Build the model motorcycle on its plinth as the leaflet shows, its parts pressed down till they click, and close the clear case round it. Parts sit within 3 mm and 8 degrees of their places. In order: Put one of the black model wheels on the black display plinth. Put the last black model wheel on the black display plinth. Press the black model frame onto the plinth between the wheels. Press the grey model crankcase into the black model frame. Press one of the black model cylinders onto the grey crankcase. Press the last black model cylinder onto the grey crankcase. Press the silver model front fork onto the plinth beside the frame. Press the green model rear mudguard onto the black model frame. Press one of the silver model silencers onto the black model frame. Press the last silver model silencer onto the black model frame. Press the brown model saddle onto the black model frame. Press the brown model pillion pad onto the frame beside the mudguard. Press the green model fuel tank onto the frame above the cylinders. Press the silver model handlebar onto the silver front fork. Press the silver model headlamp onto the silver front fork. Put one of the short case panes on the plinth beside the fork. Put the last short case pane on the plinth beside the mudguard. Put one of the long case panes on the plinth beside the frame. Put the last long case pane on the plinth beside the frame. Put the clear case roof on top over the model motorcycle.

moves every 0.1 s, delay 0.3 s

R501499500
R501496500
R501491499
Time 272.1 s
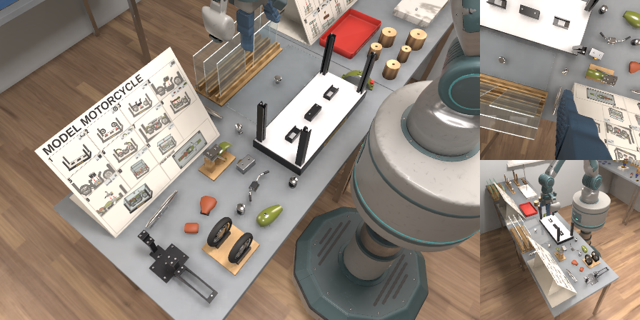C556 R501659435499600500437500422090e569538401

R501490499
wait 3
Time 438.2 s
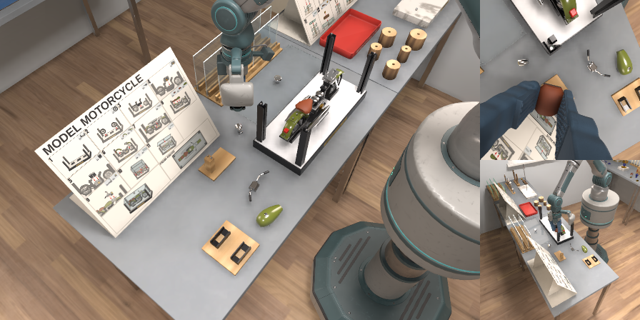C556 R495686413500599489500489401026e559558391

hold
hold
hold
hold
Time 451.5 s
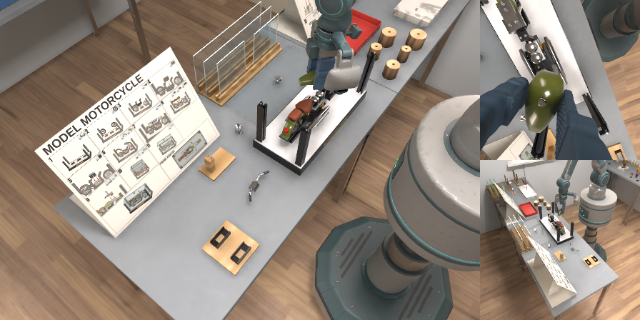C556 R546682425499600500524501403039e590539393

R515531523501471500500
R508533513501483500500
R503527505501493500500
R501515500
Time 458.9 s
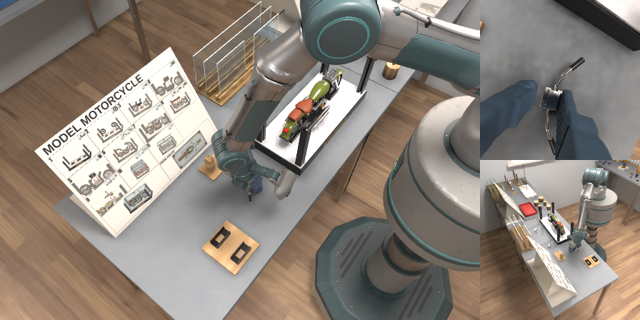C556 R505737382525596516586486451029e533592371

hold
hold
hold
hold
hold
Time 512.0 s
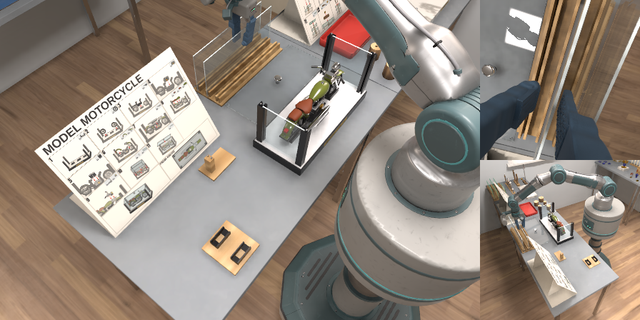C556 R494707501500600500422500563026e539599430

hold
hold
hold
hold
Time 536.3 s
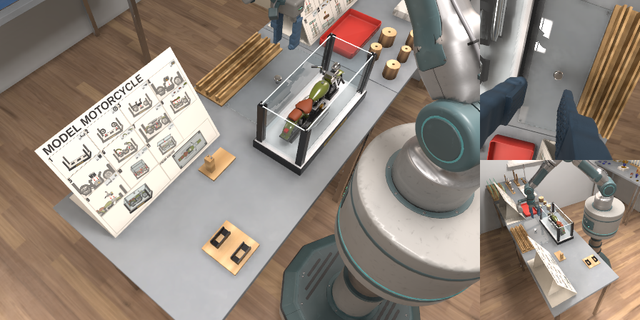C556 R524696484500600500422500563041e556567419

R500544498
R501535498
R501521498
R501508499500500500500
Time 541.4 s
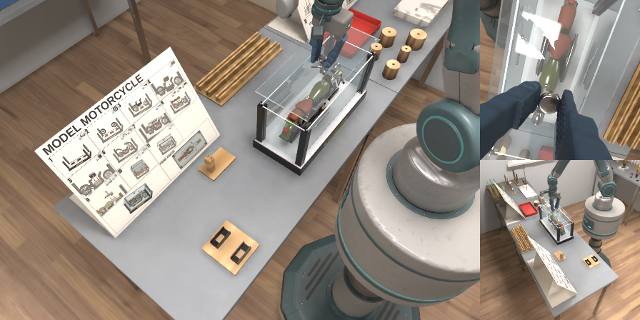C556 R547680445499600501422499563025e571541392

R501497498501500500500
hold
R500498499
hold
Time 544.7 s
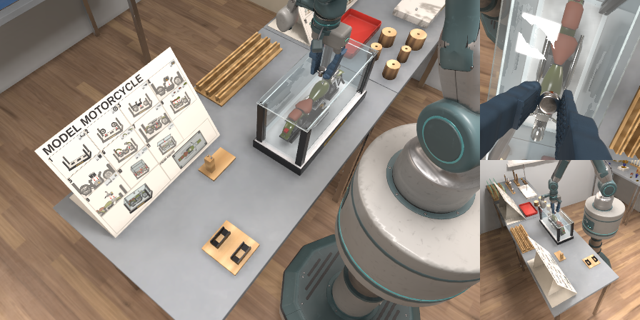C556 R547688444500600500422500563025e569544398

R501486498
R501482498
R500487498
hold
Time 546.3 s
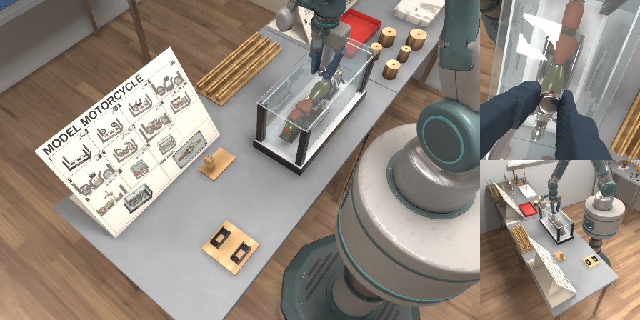C556 R547688444500600499422501563025e569545398

R500500498
R500493498
R500486498
R501482498
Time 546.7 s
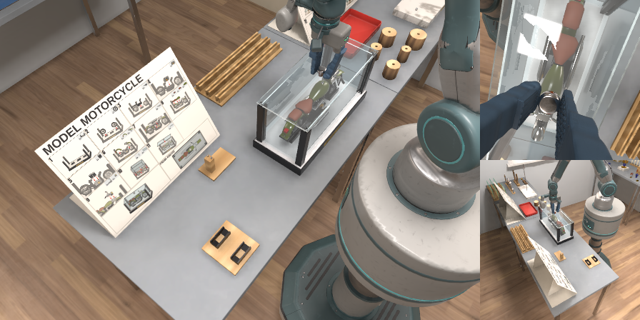C556 R547688444501600499422501563025e568545398

R501488498
hold
R500498499
hold
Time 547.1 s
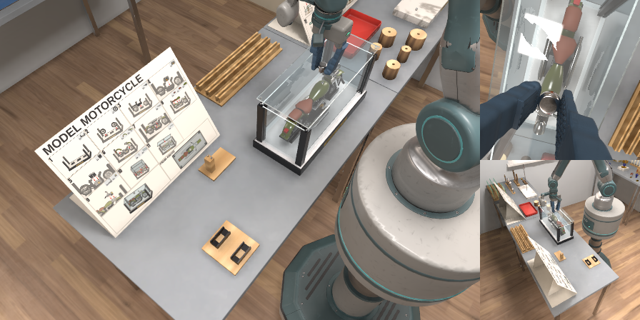C556 R547684444500600499422501563025e570543395

R501499498
R501504498
R501510498499500499500
R500511499
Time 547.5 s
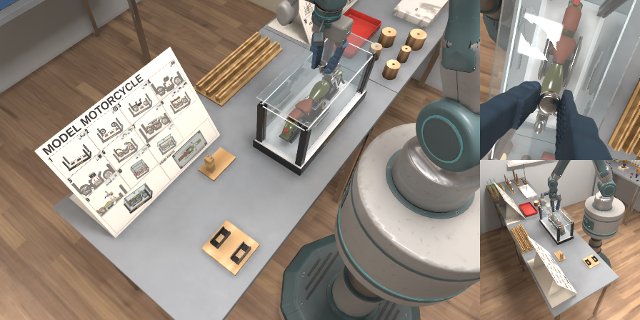C556 R547684444500600499422501563025e570542394

R500508499
R500506498
R501506498
R500505499
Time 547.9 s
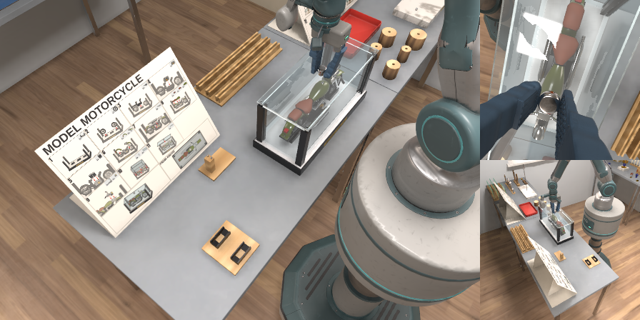C556 R547688444501600498422502563025e569544397

hold
hold
R500502499500500500514
R500502499500500500512
hold
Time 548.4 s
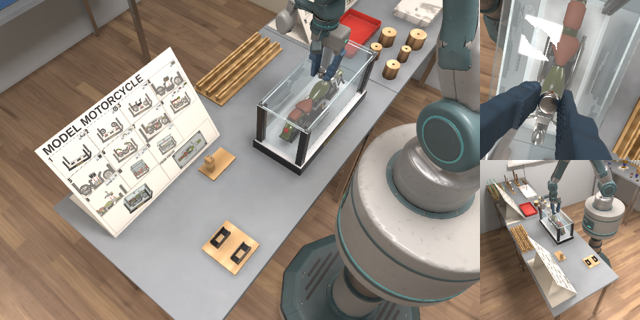C556 R547690443501600498422502563025e568546399

hold
hold
hold
R499497499
R497496501
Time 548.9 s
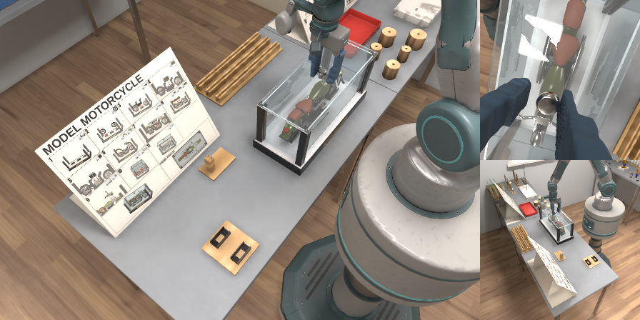C556 R547691444501600498422502563037e568546400

R497491502
R498483501
R501471496500500500508
R504459491
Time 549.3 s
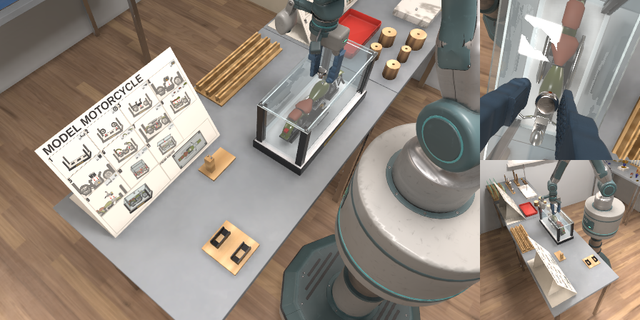C556 R547690444501600498422502563037e568546399

R506452488
R506449487
R505454488
R504463491
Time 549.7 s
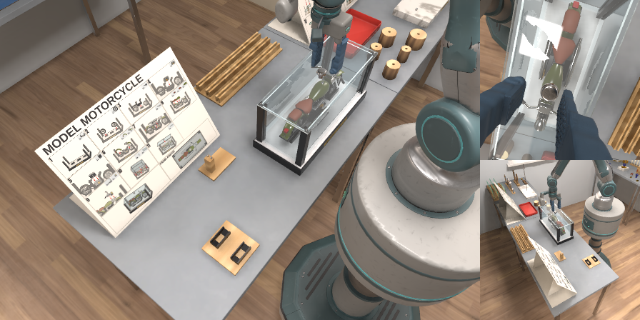C556 R547679443501600498422502563045e572540391

R503476494
R502489497
hold
hold
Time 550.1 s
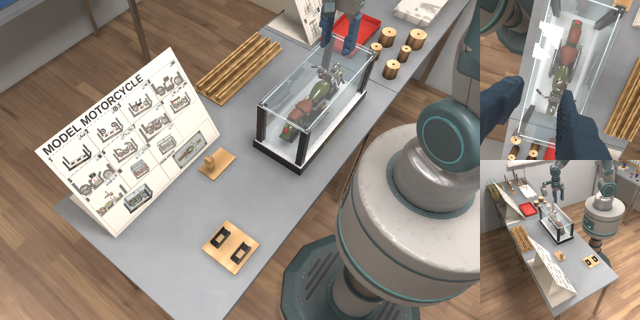C556 R549660438501600498422502563045e579533375

R500499498
hold
hold
hold
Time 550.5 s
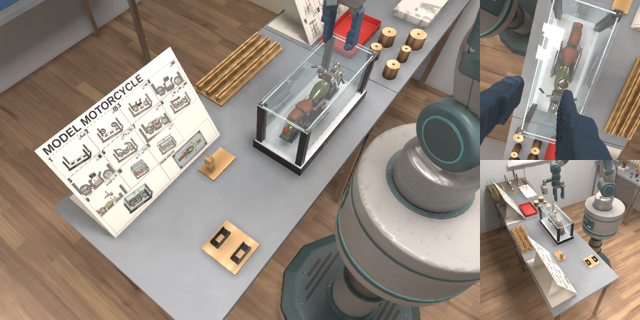C556 R549657438501600498422502563045e580533373

R500499498
hold
hold
hold
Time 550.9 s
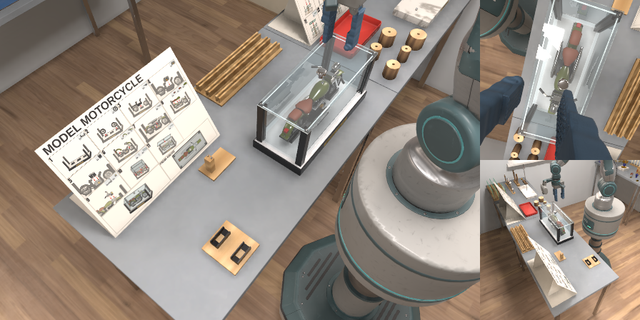C556 R549657438501600498422502563045e580533373

hold
hold
hold
hold
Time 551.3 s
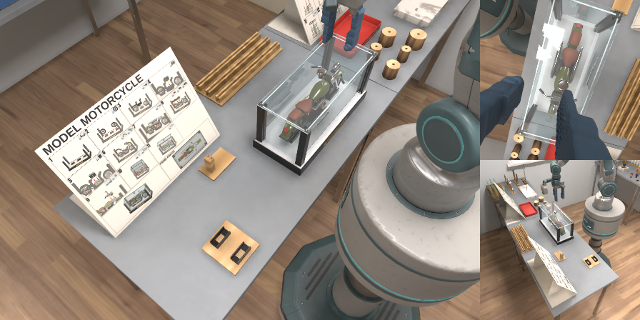C556 R549657438501600497422502563045e580533373

done
